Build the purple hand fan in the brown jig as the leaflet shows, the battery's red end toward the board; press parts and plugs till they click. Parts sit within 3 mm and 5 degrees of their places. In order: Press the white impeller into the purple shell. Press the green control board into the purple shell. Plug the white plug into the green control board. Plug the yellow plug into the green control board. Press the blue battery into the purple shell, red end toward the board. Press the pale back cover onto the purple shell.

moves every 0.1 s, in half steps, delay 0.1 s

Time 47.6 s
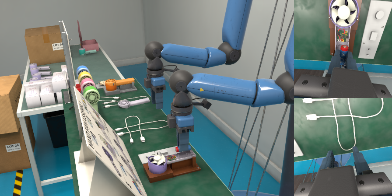C523 R502635543500600500471500596047e579588562 L521642470500600500478500598017e600589461

L500510497
L500502500500496500500
hold
hold
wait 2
L503508500
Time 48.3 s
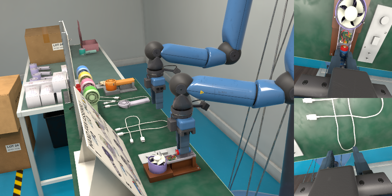C523 R502635543500600500471500596047e579588562 L521644469500600500470500595017e600589461

L503516500501498501500
L503514500
L500508500
L500506500
L500504500500500500514
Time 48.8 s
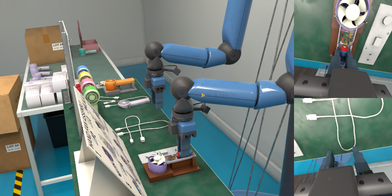C523 R502635543500600500471500596047e579588562 L522647469500600500469500595017e601589460

L500502500500500500504
hold
hold
hold
hold
